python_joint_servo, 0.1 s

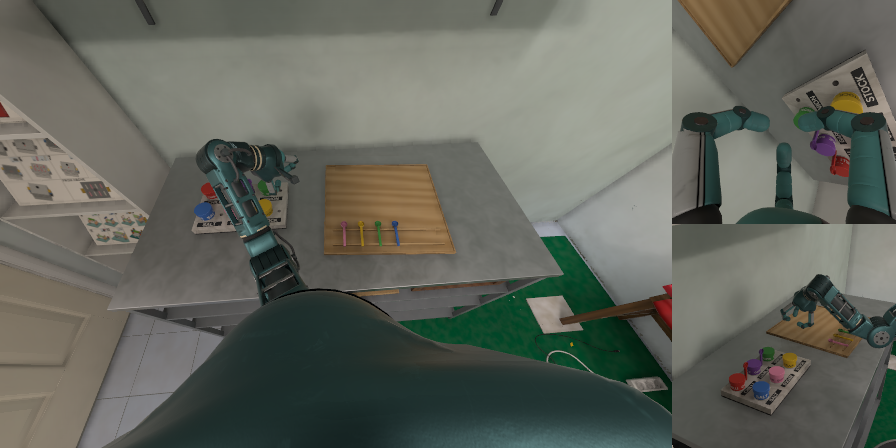R joints -19 41 94 -59 -102 -107, 633 50 182, 46 -15 -87, -18 95 -26, 36, tips 0 -27 136, 23 13 137, -22 13 136. Torso joints 625. Base. Camera 98 -15 689, 53 -11 -84, -21 -98 0
arm.servo_j([-0.337, 0.712, 1.637, -1.034, -1.783, -1.860])
arm.gripper.move(0.036)
arm.move_thumb(0.000, -0.027, 0.136)
arm.move_index(0.023, 0.013, 0.137)
arm.move_middle(-0.022, 0.013, 0.136)
torso.move(0.625)
base.move(0.000, 0.000, 0.000)

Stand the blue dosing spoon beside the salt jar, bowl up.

arm.servo_j([-0.212, 0.689, 1.691, -0.954, -1.846, -2.004])
arm.move_thumb(0.000, -0.026, 0.136)
arm.move_index(0.023, 0.014, 0.137)
